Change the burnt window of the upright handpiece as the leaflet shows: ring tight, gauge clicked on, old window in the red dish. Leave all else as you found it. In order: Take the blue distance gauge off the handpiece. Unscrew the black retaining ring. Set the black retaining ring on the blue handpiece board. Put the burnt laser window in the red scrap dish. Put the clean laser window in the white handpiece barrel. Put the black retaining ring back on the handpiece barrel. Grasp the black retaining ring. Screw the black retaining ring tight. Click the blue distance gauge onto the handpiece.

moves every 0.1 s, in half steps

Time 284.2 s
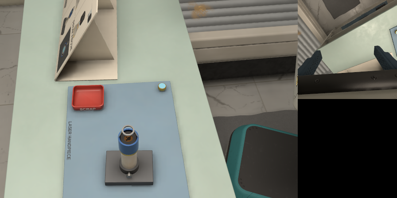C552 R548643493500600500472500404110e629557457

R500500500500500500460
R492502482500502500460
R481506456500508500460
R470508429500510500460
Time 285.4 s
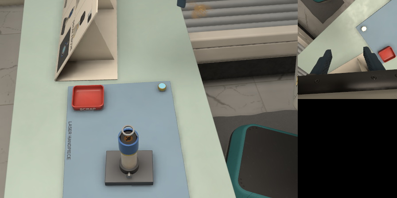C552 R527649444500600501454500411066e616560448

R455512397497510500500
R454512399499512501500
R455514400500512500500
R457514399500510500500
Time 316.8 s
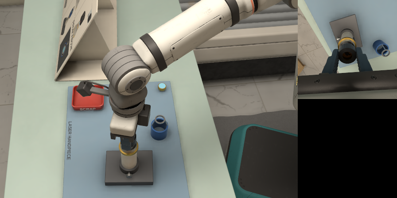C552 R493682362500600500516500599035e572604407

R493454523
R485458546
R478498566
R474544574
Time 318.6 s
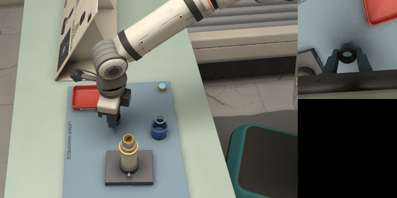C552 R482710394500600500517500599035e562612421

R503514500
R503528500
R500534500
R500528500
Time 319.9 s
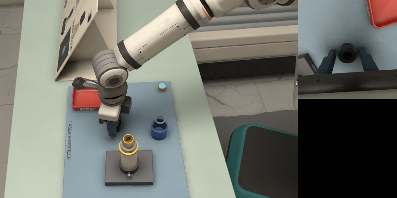C552 R482716394500600500517500599050e560615420

R503418497
R502406491
R506400481
R511402470
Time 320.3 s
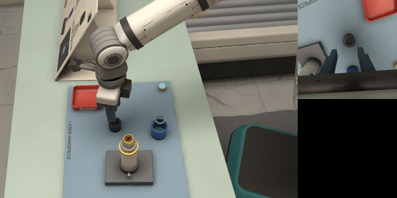C552 R483697392500600500517500599042e565606421

R516412452
R521424438500500500500
R525444425
R528460415
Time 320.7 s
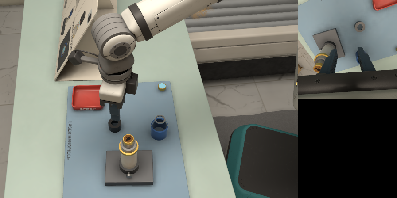C552 R488680379500600500517500599042e570601416

R528480418
R525494428
R517502448
R511504467
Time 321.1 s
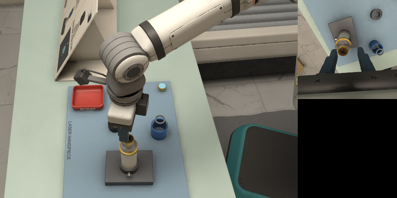C552 R493678364500600500517500599042e573603408

R506504484
hold
R500500500
hold
R500502500500500500494
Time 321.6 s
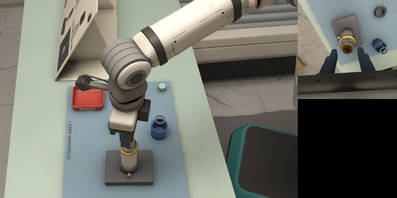C552 R494678362500600500517500599042e573604407

R500512500
R500522500
R500522500
R500516500
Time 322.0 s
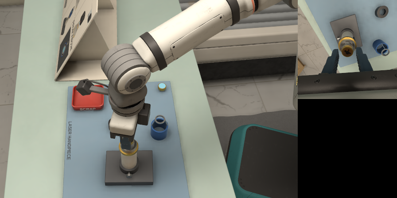C552 R493682362500600500517500599036e572605407

R500508500
hold
hold
R501500501500500500464
hold
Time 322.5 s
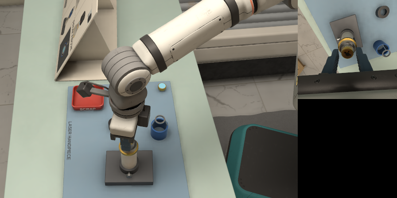C552 R494683362500600500517500599036e572605407

hold
hold
hold
hold
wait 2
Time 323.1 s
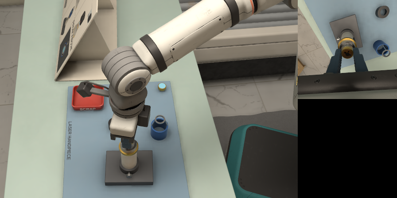C552 R494683362500600500517500599024e572605407

R499480501
R495466509500502500500
R478474539
R460496571500502500500
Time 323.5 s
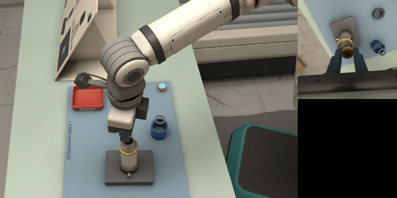C552 R492678365500600500517500598024e572604409

R451520587
R449534589500502500500
R452542586
R452546586
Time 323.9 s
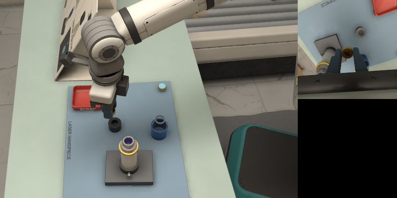C552 R481685384501600500519500598024e565608417

R453550587501502501500
R453552584
R455554583500502500500
R456556582
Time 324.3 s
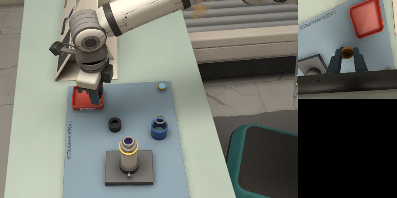C552 R470696402501600500520500598024e557618426

R460554574499502501500
R465548563
R475536542501502501500
R484526526
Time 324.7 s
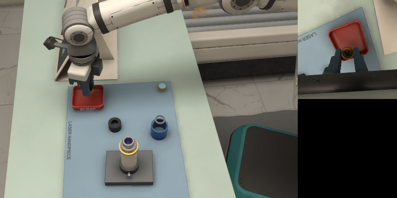C552 R462707416500600500521500598024e552631432

R493512510
hold
R501498501
hold
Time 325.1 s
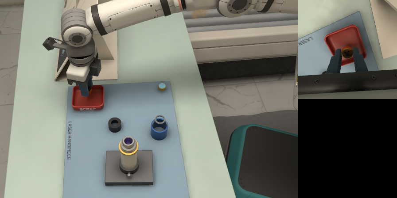C552 R461708417500600500521500598024e551633433

R500502500
R500514497
R501526496
R501530496
